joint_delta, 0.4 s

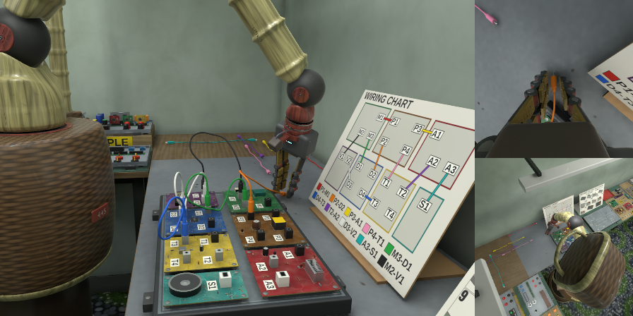R joints -14 31 42 72 29 44 -73, 584 241 830, -17 31 -94, 88 -38 -28, 21. Torso joints 256. Base. Camera 711 -701 1160, -25 93 -26, 96 26 1

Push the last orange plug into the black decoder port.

R500500500500499501500486 B500500500
